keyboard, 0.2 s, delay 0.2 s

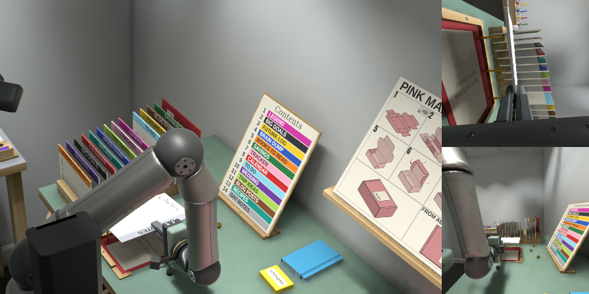R -93 1179 1423, -56 14 82, -8 -99 11, 2. Camera 1282, 3 54 84, 100 -6 0

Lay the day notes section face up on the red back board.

> f1 x2
